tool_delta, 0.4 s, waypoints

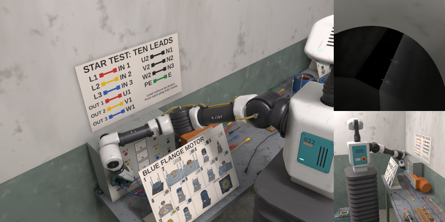R -295 912 932, -47 88 -1, 72 39 57, 0, tips 13 37 106, 19 56 108, 6 45 63, -10 43 55, -22 42 51. Base. Camera 1004, -5 52 85, 100 9 0

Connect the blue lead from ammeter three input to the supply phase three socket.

R511499503500501499500t507519487i504480486m500499501r500499500l500500500 B500500500
